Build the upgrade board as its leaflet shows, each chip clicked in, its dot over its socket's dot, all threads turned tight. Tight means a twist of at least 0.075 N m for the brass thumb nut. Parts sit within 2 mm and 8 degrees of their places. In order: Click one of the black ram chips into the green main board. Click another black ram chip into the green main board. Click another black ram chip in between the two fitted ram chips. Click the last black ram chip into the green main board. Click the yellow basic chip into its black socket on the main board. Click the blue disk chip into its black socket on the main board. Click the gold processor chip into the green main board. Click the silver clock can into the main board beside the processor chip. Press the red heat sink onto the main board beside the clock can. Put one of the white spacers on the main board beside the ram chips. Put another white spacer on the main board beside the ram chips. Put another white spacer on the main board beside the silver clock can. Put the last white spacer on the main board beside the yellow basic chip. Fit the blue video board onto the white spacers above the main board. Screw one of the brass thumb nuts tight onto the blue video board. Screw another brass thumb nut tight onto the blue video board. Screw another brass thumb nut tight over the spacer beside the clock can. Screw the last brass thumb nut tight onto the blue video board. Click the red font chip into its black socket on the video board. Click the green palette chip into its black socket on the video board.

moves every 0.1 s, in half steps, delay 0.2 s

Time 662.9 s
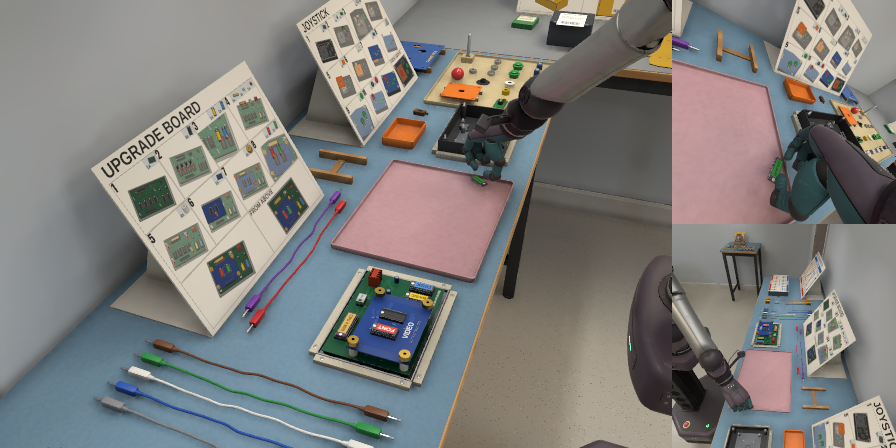C535 R568666535500600500453500588006t518532607i518562608m506544574r490540566l478539559e610552455

R500510498t500501500i500495500
R502510500t500501500i500495500
R502510500t500503500i501495500
R502510500t500503500i501495500
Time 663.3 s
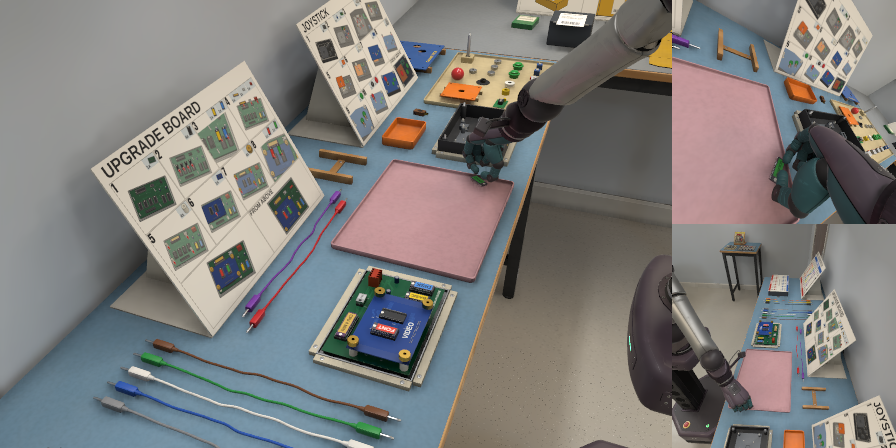C535 R567667534500600500453500588001t518534607i518557608m506543574r490540566l478539559e610553456

R502508500t500503500i501495500
R502508500t500503500
R502506500t500503500
R502506498t500504500
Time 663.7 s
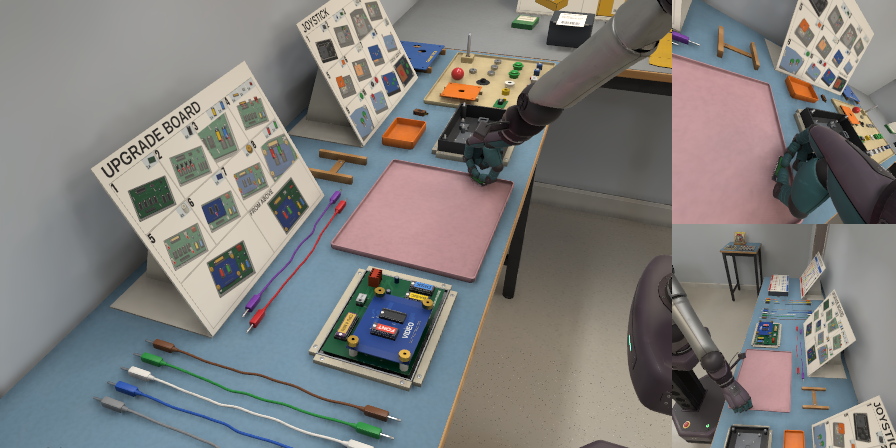C535 R567669535500600500453500588000t518537607i520552608m506543574r490540566l478539559e610553457

R502504496t500505499
R502504494t500502499i500498499
R503504490t501504497i501495497m500500498r500500498l501500499
R503504484t501506496i501493496m500500497r500500497l501500497
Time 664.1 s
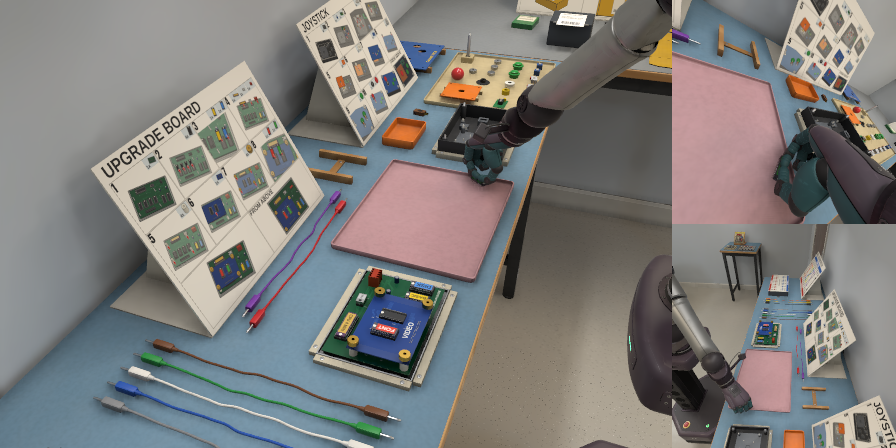C535 R567669534500600500453500588000t517540607i519552608m506543574r490540566l478539559e610553458

R505502480m500500497
R505502476m500500497r500500497
R504502474m500500497r500500497l501500498
R504502472m500500497l501501498
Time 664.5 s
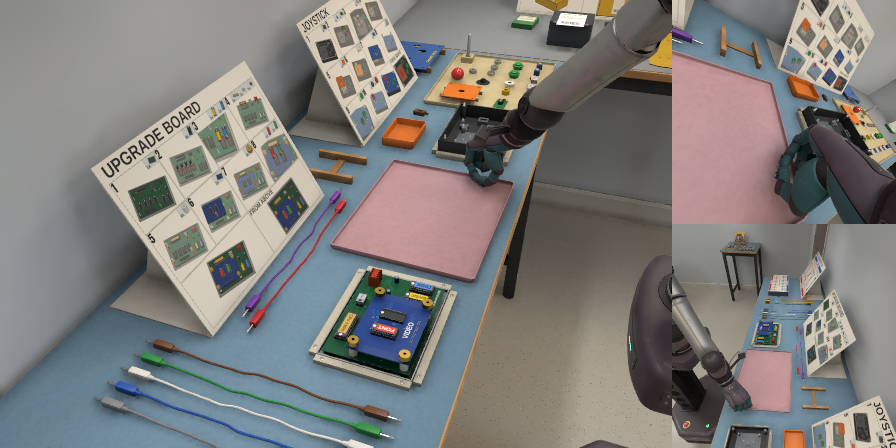C535 R568670532500600500453500588000t517540606i519550607m506544571r490540563l479539557e610553456

R504502472m500500497r500500497l500501498
R504502474m500500497r500500497l500500498
R505502476m500500497l500500498
R505502478m500500497r500501498l500501498
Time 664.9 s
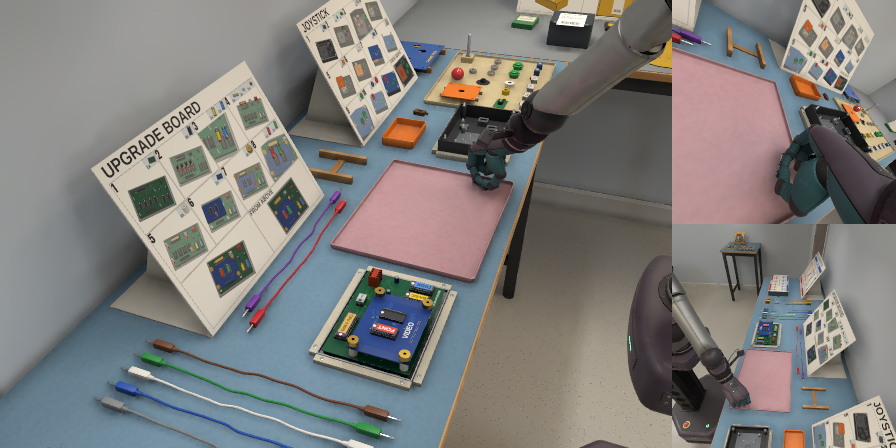C535 R568670528500600500453500588000t517540606i519550607m506544568r490540560l479540554e611552453

R503502482t501504498i501496498m500500497r500501497l500501498
R503502488t500501499i500499499m500501498r500501499l500501499
R503498492t500500499m500501501r499502500l500500501
R502496496m500500502r500501501
